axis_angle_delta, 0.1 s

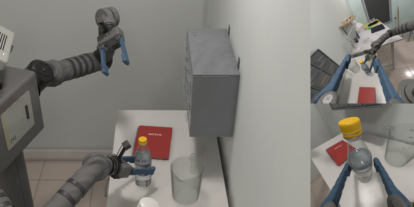R 553 101 92, 37 78 -51, 90 -43 0, 75. L 395 237 418, 48 -81 -35, -81 -25 -53, 76. Camera 1057 -1163 1299, -28 78 -56, 94 34 0

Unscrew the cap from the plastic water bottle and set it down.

right position: 0.3 0.4 -0.3; gripper: 6.3
left position: 4.5 -3.5 -1.5; rotation: 0.78 -0.62 -0.07 20.5; gripper: 6.8
